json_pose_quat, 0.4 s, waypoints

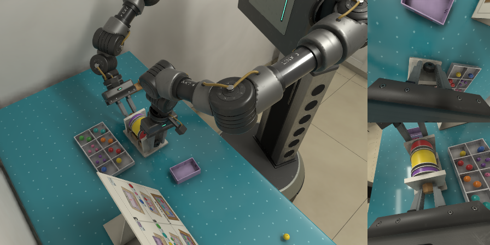R 611 -19 829, -19 68 -71, 96 27 0, 22. L 569 125 834, 16 0 -99, 95 26 15, 33. Base. Camera 722 736 1692, -24 -59 -77, -92 38 0
{"right": {"position": [0.611, -0.019, 0.829], "rotation": [0.306, -0.558, -0.736, -0.231], "gripper": 0.022}, "left": {"position": [0.569, 0.125, 0.834], "rotation": [0.064, 0.607, 0.791, 0.049], "gripper": 0.033}, "base": [0.000, 0.000, 0.000]}

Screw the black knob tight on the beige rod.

{"right": {"position": [0.610, -0.016, 0.830], "rotation": [0.309, -0.557, -0.735, -0.233], "gripper": 0.000}, "left": {"position": [0.577, 0.128, 0.835], "rotation": [-0.001, 0.607, 0.795, 0.001]}}
